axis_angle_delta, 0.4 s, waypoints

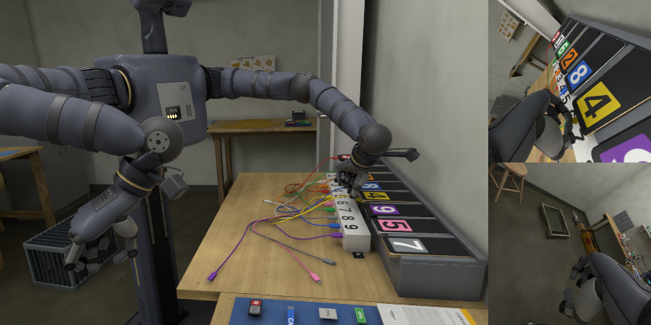R 384 -413 148, -18 7 -98, -34 -94 0, 9, tips 18 30 106, 18 64 107, 6 43 74, -10 40 66, -22 39 60. L 570 201 80, -17 -10 -98, 50 -86 0, 0, tips 15 -40 107, 19 -53 110, 7 -45 63, -10 -43 56, -22 -42 51. Base. Camera 822 -616 432, -58 76 -28, 80 59 -5

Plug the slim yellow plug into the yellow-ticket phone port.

right position: 0.0 0.0 0.0; rotation: -0.52 -0.81 0.26 0.1; thumb: 0.0 0.0 0.0; index: 0.0 0.0 0.0; middle: 0.0 -0.1 0.0; ring: 0.0 0.0 -0.1; little: 0.1 0.0 0.0
left position: -0.8 -0.4 0.1; rotation: 0.11 -0.35 -0.93 0.2; gripper: 0.0; thumb: 0.8 -2.6 -2.1; index: 0.7 2.7 -2.6; middle: 0.0 0.0 0.0; ring: 0.0 0.1 0.0; little: 0.0 0.0 0.0
